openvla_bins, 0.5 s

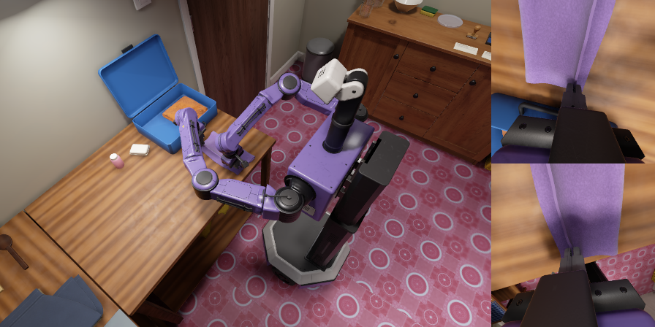R -43 6 1256, 14 42 89, 59 -76 27, 4. L -218 -101 1334, 14 43 89, -61 75 -26, 3. Base. Camera 1085, -3 -55 -83

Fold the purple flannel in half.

127 133 132 130 129 128 17 127 133 132 130 130 126 12 128 128 128
